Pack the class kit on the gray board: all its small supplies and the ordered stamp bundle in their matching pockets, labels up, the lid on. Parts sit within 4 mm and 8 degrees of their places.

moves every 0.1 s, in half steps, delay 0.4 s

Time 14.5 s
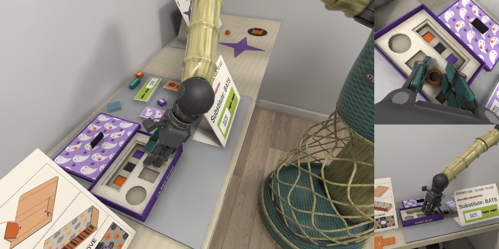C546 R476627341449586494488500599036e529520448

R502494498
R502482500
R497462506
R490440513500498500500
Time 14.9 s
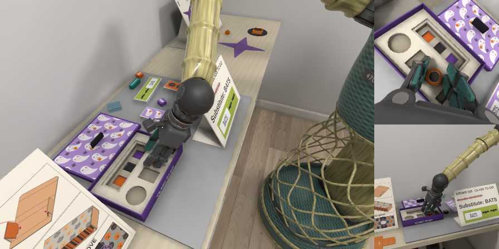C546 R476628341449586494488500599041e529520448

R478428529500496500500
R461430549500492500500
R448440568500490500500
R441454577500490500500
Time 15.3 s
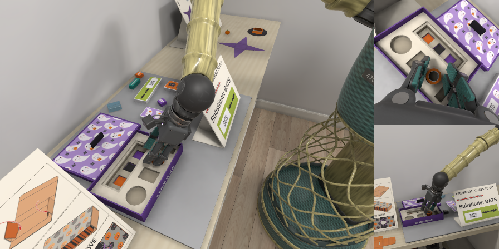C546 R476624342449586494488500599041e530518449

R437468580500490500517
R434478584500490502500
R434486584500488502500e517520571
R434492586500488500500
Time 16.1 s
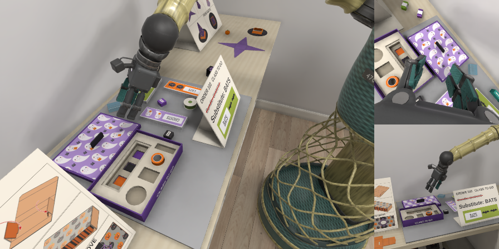C546 R454603370450585487474500597058e539513477

R439536578500490502500
R444546569500490502500
R459552553500492502500
R473554535
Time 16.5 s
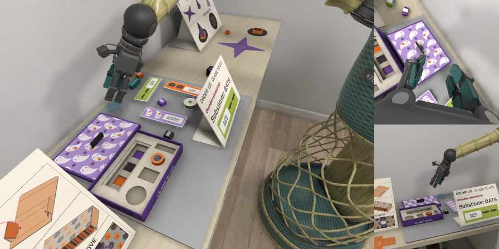C546 R439605390451585483466500594058e541519488

R488546516
R495530503
R500514500
R502504498
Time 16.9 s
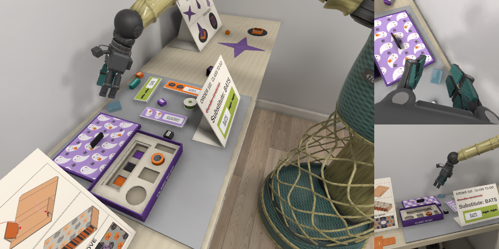C546 R427615405452585479459500591058e541529494

R502502498
hold
hold
hold
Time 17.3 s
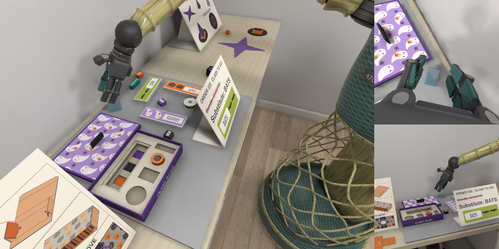C546 R425622408452585479459500591058e541533494

hold
hold
R500498498
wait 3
R500514500
R500528500500498500491
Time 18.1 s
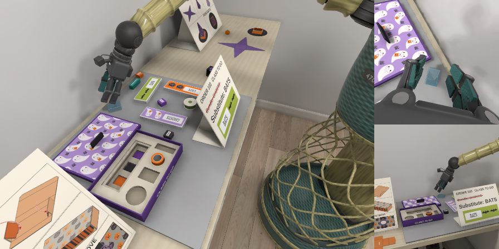C546 R426623408451585479459500591058e540533494

R500536500
R502534500500500500487
R502524498
R500514498
hold
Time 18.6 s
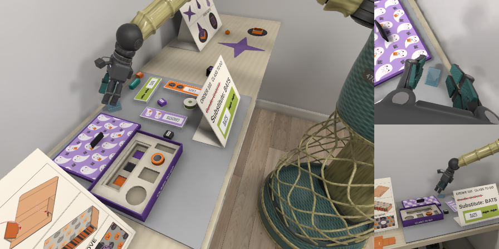C546 R426626408452585478459500591057e540534493

R502502500
R502500500500500500460
R500500500500500500460
R500500498500500500465
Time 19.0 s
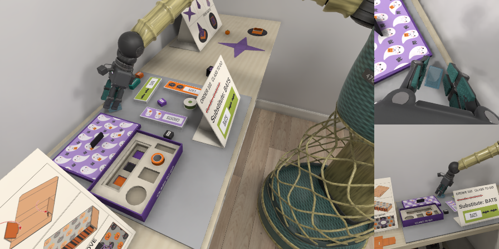C546 R426631407452585478459500591044e539537492

hold
hold
hold
R500496500
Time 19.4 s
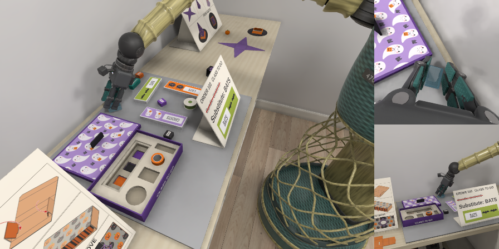C546 R426632408452585478459500591035e539537493

R502490500
R503478496500502500500
R506468489500504500500
R513454476500506500500
R523444463500510500500e501466490
R534444446500516500500e497460477
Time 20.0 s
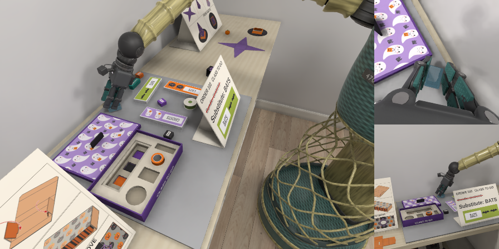C546 R426631408452585478459500591035e539536493

R539448433500522500500e493454463
R547458420502524498500
R550466412502526498500
R553474410500526500500
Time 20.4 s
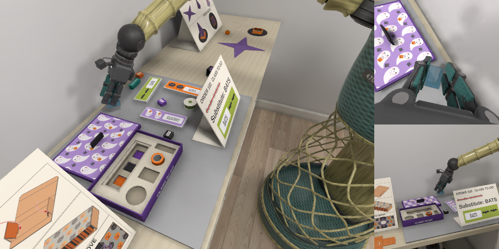C546 R428623404451585480462500593035e540531492

R553480410500526500500
R553486408500528500500
R555492407500528498500
R555496409500528498500
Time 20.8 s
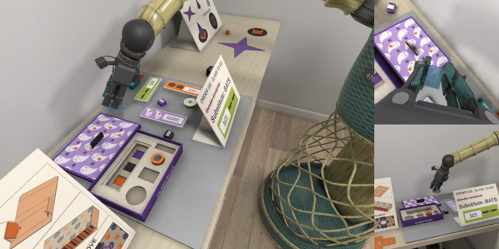C546 R437613388448585488478500598035e538520481

R555500411500528500500
R555506411500528500500e487498403
R553510410500526500500e489504402
R550518416500524500500e491510404
